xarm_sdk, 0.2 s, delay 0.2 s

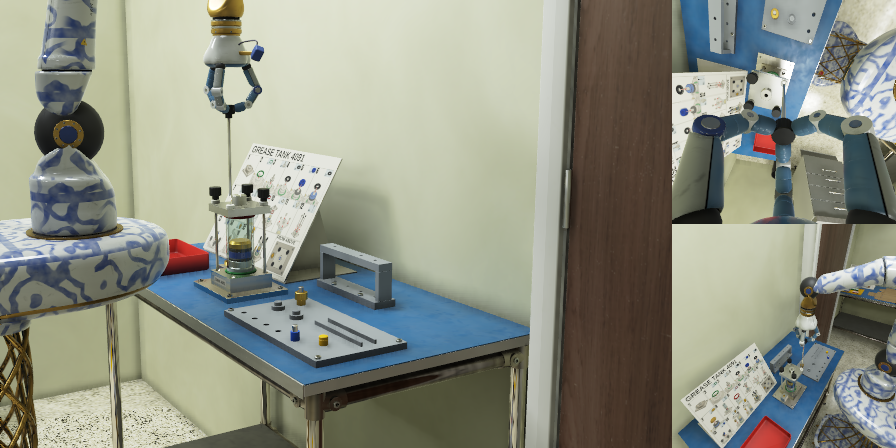R 400 111 365, 0 0 -100, -97 25 0, 19, tips 0 -18 131, 15 9 131, -15 8 132. Base. Camera -327 -1491 472, 51 84 -19, 85 -52 0
arm.set_servo_cartesian([400.1, 110.8, 365.2, -180.0, 0.1, -104.3])
arm.set_gripper_position(112)
arm.move_thumb(0.0, -18.0, 131.4)
arm.move_index(14.6, 9.2, 131.2)
arm.move_middle(-15.0, 7.7, 131.6)
base.move(0.0, 0.0, 0.0)

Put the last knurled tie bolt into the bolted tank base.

arm.set_servo_cartesian([400.4, 111.0, 347.5, -179.9, 0.1, -104.2])
arm.set_gripper_position(23)
arm.move_thumb(0.0, -1.7, 120.6)
arm.move_index(-5.6, -4.7, 113.2)
arm.move_middle(7.9, -3.3, 112.5)
base.move(0.0, 0.1, 0.0)
